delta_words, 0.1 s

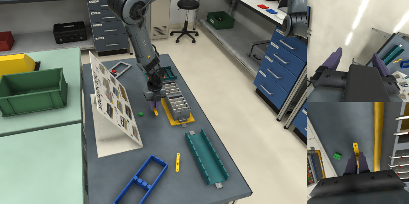R 13 743 778, 0 100 0, 95 0 30, 11. L 588 477 587, 0 100 0, -83 0 -55, 94. Base. Camera 1631, 1 67 74, 100 -1 0

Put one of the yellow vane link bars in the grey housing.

R right 10 up 30 away 19 tipaway 0 close 11 L right 0 B500500500
